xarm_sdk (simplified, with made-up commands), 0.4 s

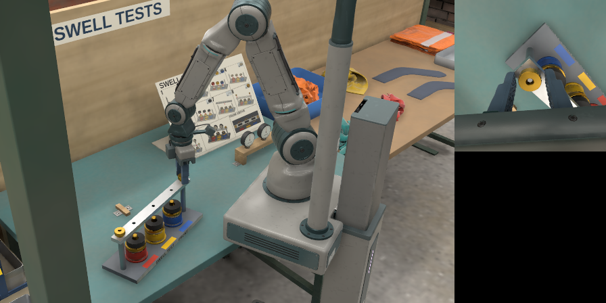R 367 108 987, 0 0 -100, -77 64 0, 37. Base. Camera -413 1325 1967, 39 -76 -53, -88 -47 2
arm.set_servo_cartesian([367.0, 107.6, 987.3, 179.9, -0.2, -129.7])
arm.set_gripper_position(285)
base.move(0.0, 0.0, 0.0)

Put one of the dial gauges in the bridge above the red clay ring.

arm.set_servo_cartesian([366.8, 106.5, 994.2, 180.0, -0.2, -131.1])
